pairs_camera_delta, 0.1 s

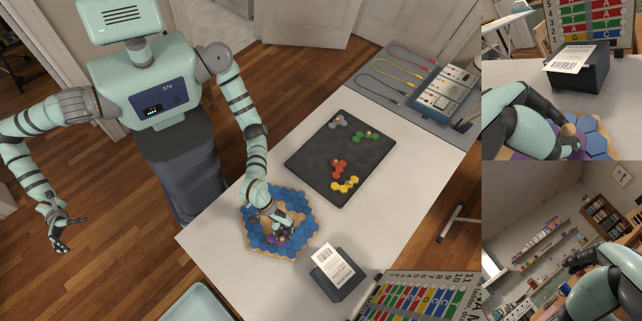R -519 227 802, 98 2 -21, -16 71 -68, 81, tips 13 -10 103, 18 89 104, 3 90 105. L 137 257 847, 1 88 47, -100 -3 7, 4, tips 13 -28 104, 13 -50 105, 5 -38 54. Base. Camera 930, -4 -52 -85

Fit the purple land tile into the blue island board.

R: position x=+0 y=+0 z=+0 | L: position x=-2 y=+2 z=+5 rotation rx=+0.3 ry=+0.2 rz=+0.4 grip=-4 thumb thumb_x=+1 thumb_y=-6 thumb_z=-2 index index_x=+1 index_y=+6 index_z=-2 middle middle_x=+0 middle_y=+1 middle_z=+1 | base forward=+0 left=+0 turn_left=+0.0
